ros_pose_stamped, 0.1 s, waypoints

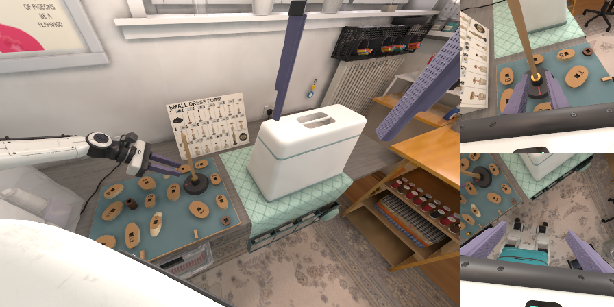R 370 -36 516, 0 0 -100, 0 -100 0, 128. L 443 366 153, 43 -60 -67, -82 -57 -1, 34. Base. Camera 146 28 633, 67 25 -70, 35 -94 0
right_pose: {position: {x: 0.3696, y: -0.0358, z: 0.5164}, orientation: {x: -1.000, y: -0.001, z: 0.000, w: 0.001}}
right_gripper: {position: 0.1280}
left_pose: {position: {x: 0.4428, y: 0.3662, z: 0.1530}, orientation: {x: 0.810, y: -0.424, z: 0.362, w: 0.184}}
left_gripper: {position: 0.0339}
base: {forward: 0.0000, left: 0.0000, turn_left: 0.000}

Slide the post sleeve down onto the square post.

right_pose: {position: {x: 0.3706, y: -0.0352, z: 0.5157}, orientation: {x: -1.000, y: -0.001, z: 0.000, w: 0.000}}
left_pose: {position: {x: 0.3753, y: 0.4291, z: 0.1174}, orientation: {x: 0.670, y: -0.659, z: 0.254, w: 0.227}}
left_gripper: {position: 0.0479}
